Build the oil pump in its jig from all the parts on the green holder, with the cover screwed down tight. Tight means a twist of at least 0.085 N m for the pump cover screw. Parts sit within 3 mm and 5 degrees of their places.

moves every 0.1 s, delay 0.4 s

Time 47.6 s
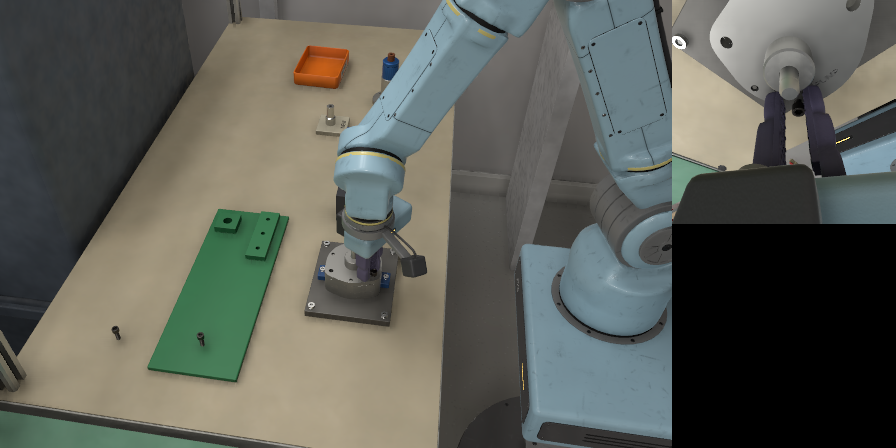C543 R511667401500600500564500577013e558548402

R485500508
R497500493
R509500484
R517501487
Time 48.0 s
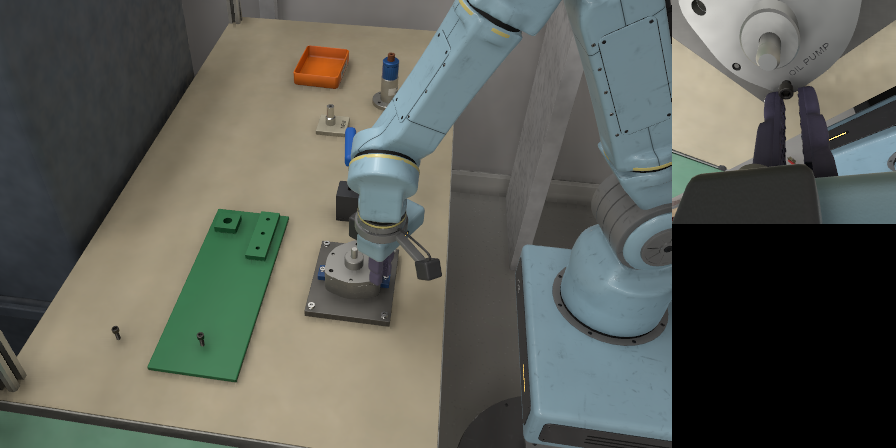C543 R513666401500600499563501578010e559548402

R515500496
R503500508
R490500516
R483500515
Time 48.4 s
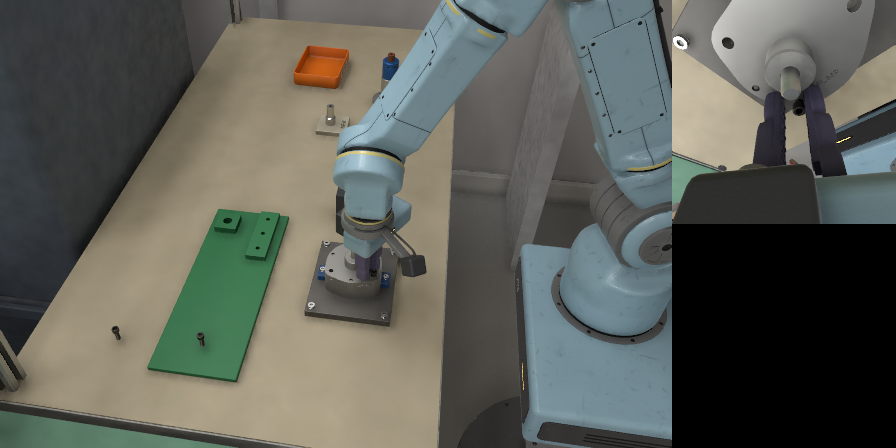C543 R511667401500600500564500577014e558548402

R484500508
R497499493
R510500484
R517500487
